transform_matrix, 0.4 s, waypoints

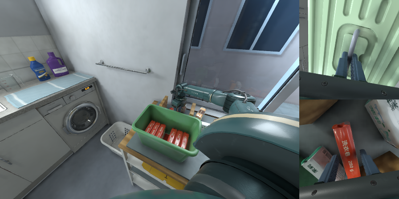R 441 -549 90, -1 0 -100, 9 -100 0, 49. L 364 500 300, 23 9 -97, -92 -32 -24, 9. Base. Camera 101 -50 609, 66 -47 -58, -58 -82 0
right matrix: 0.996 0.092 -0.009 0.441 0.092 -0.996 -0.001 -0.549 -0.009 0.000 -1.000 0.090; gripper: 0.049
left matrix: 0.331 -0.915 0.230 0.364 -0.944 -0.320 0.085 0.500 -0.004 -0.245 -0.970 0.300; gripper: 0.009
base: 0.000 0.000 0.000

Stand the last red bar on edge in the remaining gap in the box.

right matrix: 0.996 0.092 -0.008 0.440 0.092 -0.996 -0.001 -0.549 -0.008 0.000 -1.000 0.090; gripper: 0.000
left matrix: 0.331 -0.915 0.230 0.364 -0.944 -0.319 0.085 0.500 -0.005 -0.245 -0.970 0.300; gripper: 0.000
